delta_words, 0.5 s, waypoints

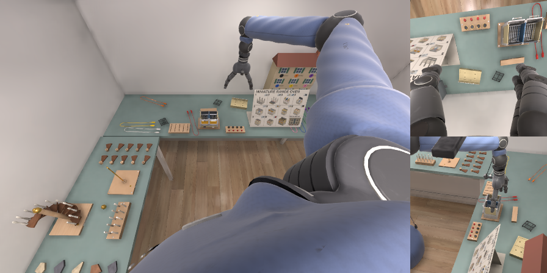R 236 616 930, 1 100 0, -99 1 17, 152, tips 0 -92 176, 15 91 178, -15 90 178. Base. Camera 935, 0 79 61, 100 0 0

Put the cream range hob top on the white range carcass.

R right 1 down 4 away 4 tipaway 0t500500500i500500500m500500500 B586449477
